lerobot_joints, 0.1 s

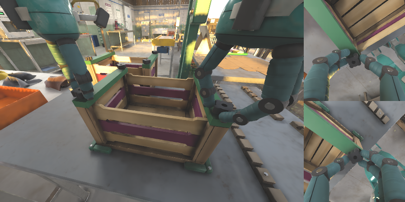R joints 87 48 -68 125 -93 92 53, 339 -72 191, 0 1 -100, -75 -66 0, 20, tips 0 -19 145, 12 21 147, -12 15 145. L joints 96 72 -85 131 -88 76 -48, 351 186 191, 0 0 -100, -61 -79 0, 22, tips 0 20 145, 12 -18 147, -12 -21 147. Torso joints 470. Base. Head 10 36. Camera 194 16 295, 79 14 -59, 18 -98 0
{"right_j1.pos": 86.5, "right_j2.pos": 47.6, "right_j3.pos": -67.7, "right_j4.pos": 124.6, "right_j5.pos": -93.4, "right_j6.pos": 92.0, "right_j7.pos": 53.3, "right_grip.pos": 16, "right_thumb_x.pos": 0.0, "right_thumb_y.pos": -18.9, "right_thumb_z.pos": 145.3, "right_index_x.pos": 11.5, "right_index_y.pos": 20.8, "right_index_z.pos": 147.0, "right_middle_x.pos": -11.5, "right_middle_y.pos": 15.4, "right_middle_z.pos": 145.3, "left_j1.pos": 96.4, "left_j2.pos": 72.0, "left_j3.pos": -85.1, "left_j4.pos": 130.7, "left_j5.pos": -88.4, "left_j6.pos": 76.0, "left_j7.pos": -48.5, "left_grip.pos": 18, "left_thumb_x.pos": 0.0, "left_thumb_y.pos": 20.2, "left_thumb_z.pos": 145.4, "left_index_x.pos": 11.5, "left_index_y.pos": -17.5, "left_index_z.pos": 146.5, "left_middle_x.pos": -11.5, "left_middle_y.pos": -21.0, "left_middle_z.pos": 146.8, "t1.pos": 469.6, "forward.pos": 0.0, "left.pos": 0.0, "turn_left.pos": 0.0, "pan.pos": 10.3, "tilt.pos": 36.3}

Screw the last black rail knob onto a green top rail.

{"right_j1.pos": 86.3, "right_j2.pos": 47.2, "right_j3.pos": -67.7, "right_j4.pos": 123.9, "right_j5.pos": -93.8, "right_j6.pos": 91.9, "right_j7.pos": 79.9, "right_grip.pos": 14, "right_thumb_x.pos": 0.0, "right_thumb_y.pos": -18.1, "right_thumb_z.pos": 145.3, "right_index_x.pos": 11.5, "right_index_y.pos": 16.8, "right_index_z.pos": 146.0, "right_middle_x.pos": -11.5, "right_middle_y.pos": 15.5, "right_middle_z.pos": 145.2, "left_j1.pos": 96.4, "left_j2.pos": 71.6, "left_j3.pos": -85.4, "left_j4.pos": 131.0, "left_j5.pos": -88.6, "left_j6.pos": 75.7, "left_j7.pos": -75.3, "left_grip.pos": 17, "left_thumb_x.pos": 0.0, "left_thumb_y.pos": 20.1, "left_thumb_z.pos": 146.2, "left_index_x.pos": 11.5, "left_index_y.pos": -17.7, "left_index_z.pos": 146.5, "left_middle_x.pos": -11.5, "left_middle_y.pos": -19.0, "left_middle_z.pos": 146.8, "t1.pos": 470.5, "forward.pos": 0.0, "left.pos": 0.0, "turn_left.pos": 0.0, "pan.pos": 10.3, "tilt.pos": 36.3}
